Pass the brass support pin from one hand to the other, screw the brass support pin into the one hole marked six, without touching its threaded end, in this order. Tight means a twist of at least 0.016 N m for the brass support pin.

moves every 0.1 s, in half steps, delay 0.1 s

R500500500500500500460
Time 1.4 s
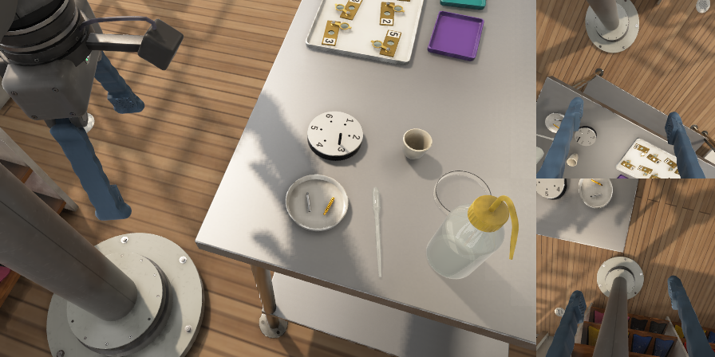C559 R455596313500600500505500400124e441549233 L444583395500600500495500600124e423548470

R507506501502516499460 L511506495500490500500
R520516500502544499460 L527518487502476499500
R535528499504578500500 L551532477502456499500
R548538500506606499460 L568544466502438499500
R555544501509626500460e509566496 L579552461503428497500
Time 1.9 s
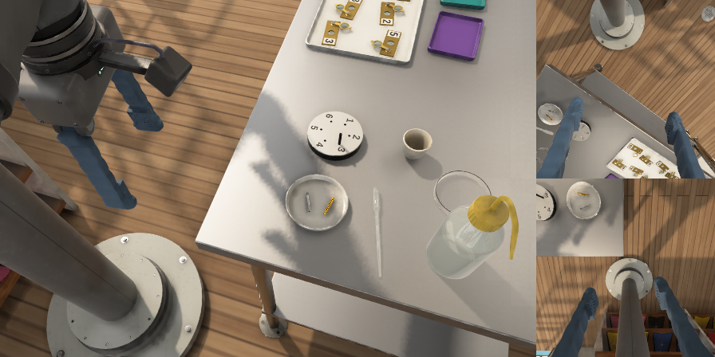C559 R458598314500600501484501401087e442551233 L448585393500600501483499599124e425550468

R560546501511634499460e510572498 L585556459503424497500
R560548501512636501460e509576500 L587556460502422495500
R560546501512636503460e505574502 L587556460502422495500
R561548503513636505467e504574505 L587556460501422493500
R560548501514636507500e503574507 L586556458501422493500e541534446
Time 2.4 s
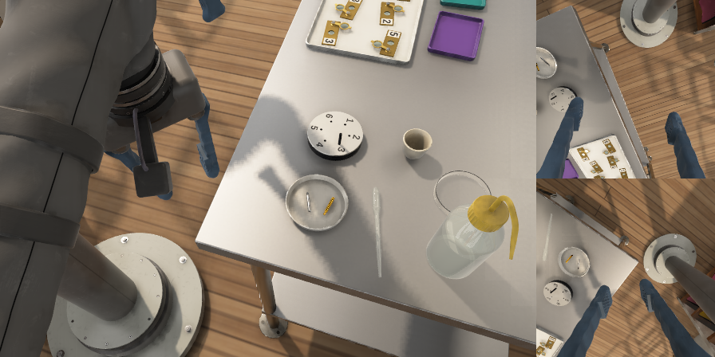C559 R471609314503600508406505466044e444566233 L467598384500600503430498571124e437557457

R560548501514636507500e502574510 L586556458501422493500
R560546501515636509500e500576513 L586556458501422493500e536524444
R560546501516636510500e499572516 L586556458501422493500e534524440
R560548501517636512500e498560514 L587556460500422491500
R562548500517634514500e496550511 L587554460500422491500e532526435
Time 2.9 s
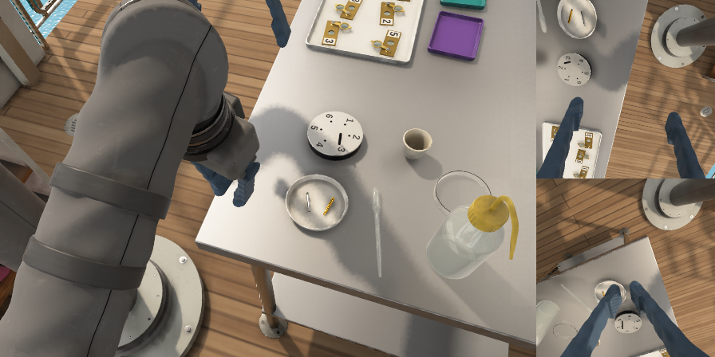C559 R484619314506599514421497562014e444581235 L486610375501600506402500521124e445563445

R560548501518634516500e496542511 L587556460499422489500e531526433
R561548503519634518500e496538511 L586554458501422488500e527518430
R560546501520634519500e498532510 L586556458499422489500e525520425
R560546501523634520500e498536514 L586556458499422489500e524524418
R560546501523634520500e498536514 L587556460499422489500e522520415
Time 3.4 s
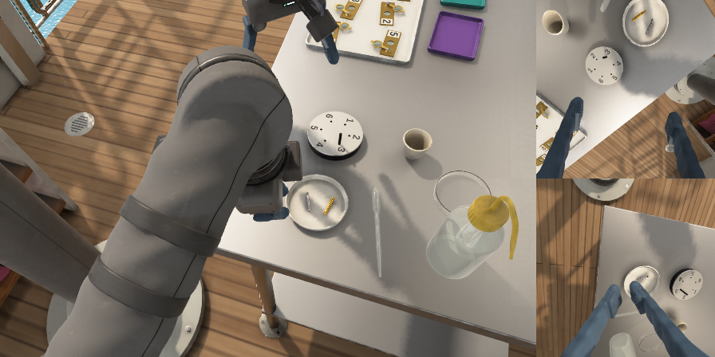C559 R497629314509598519510480598014e444590238 L504622367503600508407506464124e452568430

R558548506523634522500e499534518 L586556458499422489500e519520408
R555548510522632525500e500528520 L586554458499424487500e516514400
R550550517526632528500e502530523 L580558459499432487500
R544550524526632528500e502532528 L568564460499444489500
R537550533527632530500e502532528 L543574460498462492500
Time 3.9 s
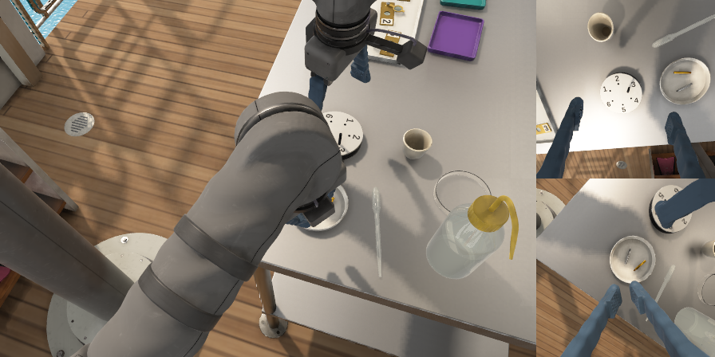C559 R509639316513596525589478541014e444597242 L522634358504599510440511420124e456572409

R532552540528630531500e502532532 L519584460e497540440
R526546541524616529500e501530530 L502582466e495536465
R518538534520592524500e498532529 L495568474
R512524521514560516500e498524521 L494544483
R505512511508532507500 L496522491499500498500
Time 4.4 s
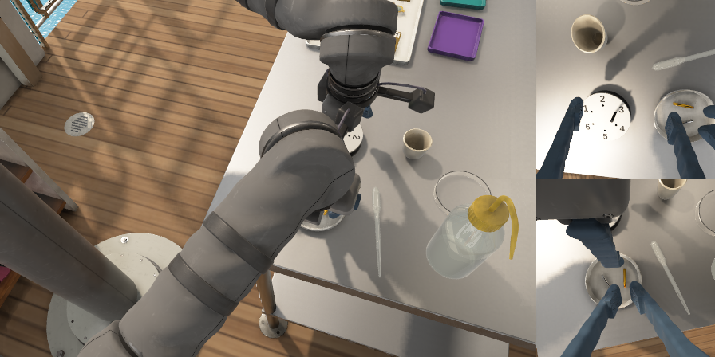C559 R515649324516594529591498458014e444604249 L525650351505599511451512414124e456579395

R502504504
hold
hold
hold
R500500500 L502502499
R500500504 L503504497
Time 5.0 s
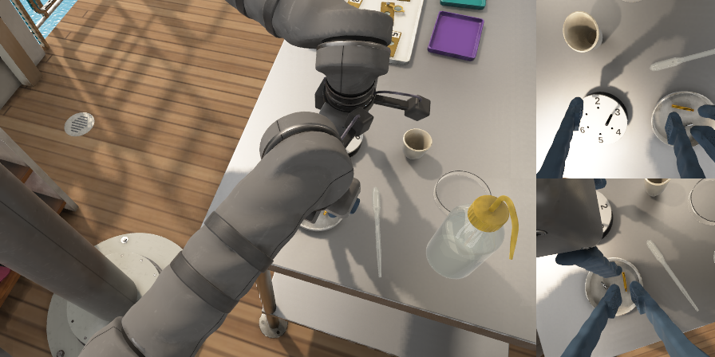C559 R515650325516594530586501450014e444606250 L524652350506599510451512414124e455581395

L504508494
R500500504 L506508493
L507510492
L507510492
L507510490
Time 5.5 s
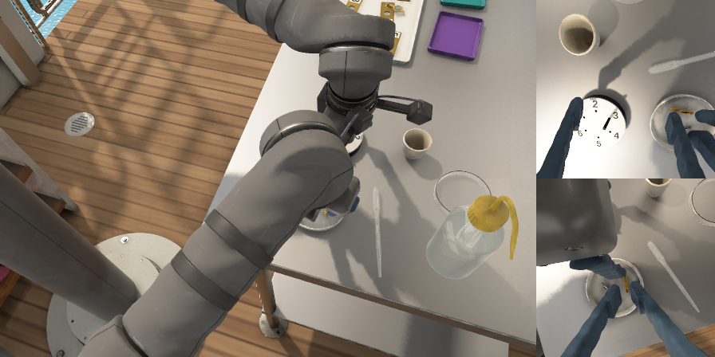C559 R515650326516594530586501450014e444606251 L525653349506599510451512414124e455582393

L505510491
L504508494
L503508497
L501508497
L502508499
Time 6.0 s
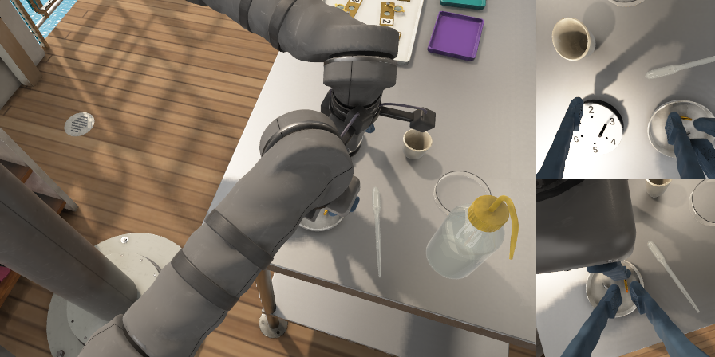C559 R515650326516594530586501450014e444606251 L526655348506599510451512414124e454582389

hold
L500504500
L500504500
L500506500
hold
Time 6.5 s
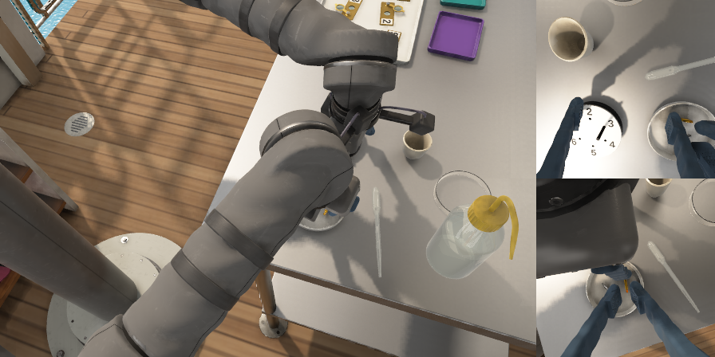C559 R515650326516594530586501450014e444606251 L526656347506599510451512414124e454583388

L500506500
L500500500
hold
hold
hold
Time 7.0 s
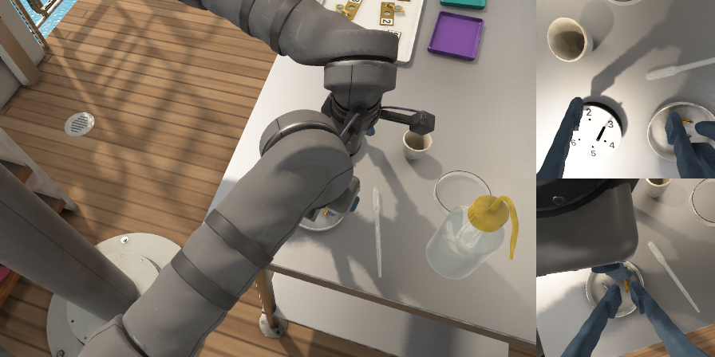C559 R515650326516594530586501450014e444606251 L527656347506599510451511414124e454583388

hold
hold
hold
L501504502
L501506502
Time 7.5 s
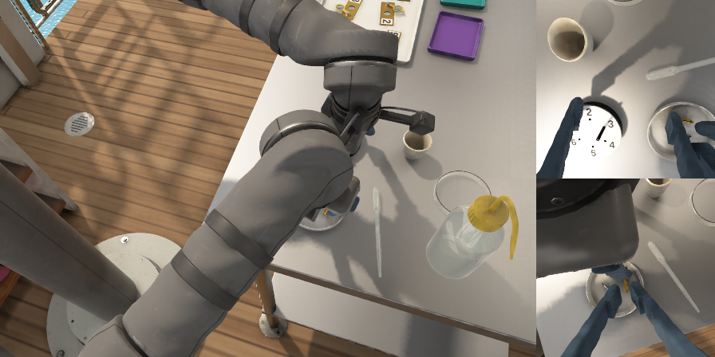C559 R515650326516594530586501450014e444606251 L527656347506599510451512414124e454583388

L501508502
L502508504
L503508507
hold
L505506511
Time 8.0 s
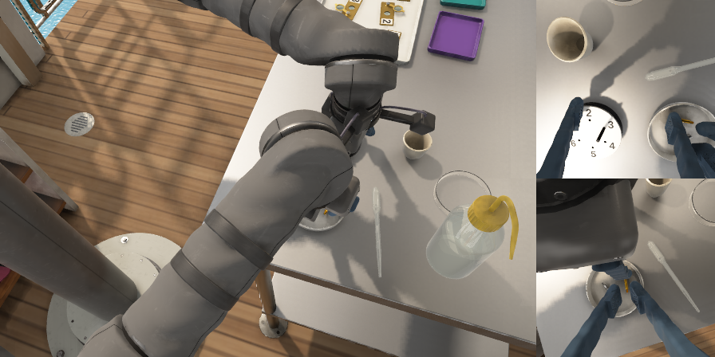C559 R515650326517594530586501450014e444606251 L527657348506599509451511413124e454583388

hold
L504508509
L502506504504502498500
hold
hold
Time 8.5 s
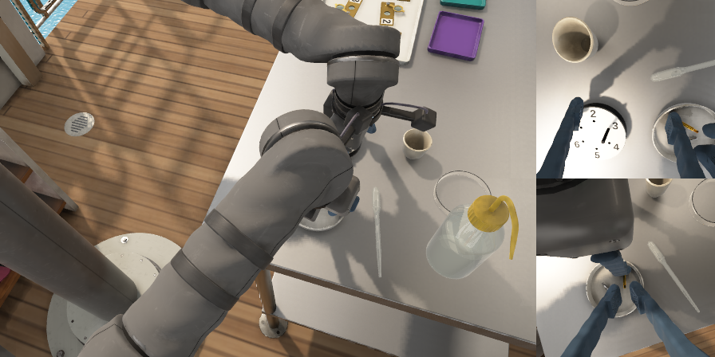C559 R515650326516594530586501450014e444606251 L527657349506599509451511413124e454583388

hold
hold
hold
hold
hold
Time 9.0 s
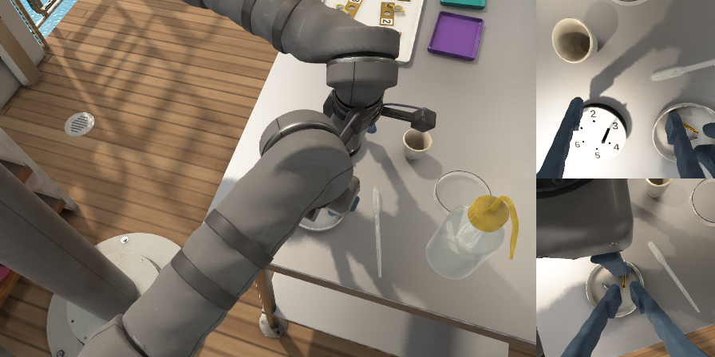C559 R515650326516594530586501450014e444606251 L527657349506599510451511414124e454583388

hold
R500502500499500498500
R500510504495498489500
R501518511492496482500e494508492
R501526513492496482500e495506494
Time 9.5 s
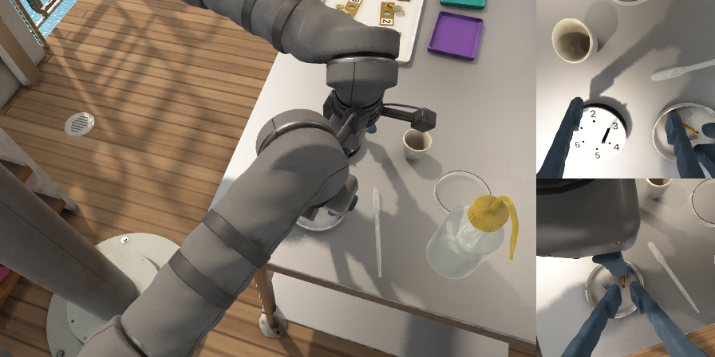C559 R515651326519594529587498450014e444606251 L528657349506599510451511414124e454583388

R505528511e499502498
R506528508
R507524506
R504516505
R503510503
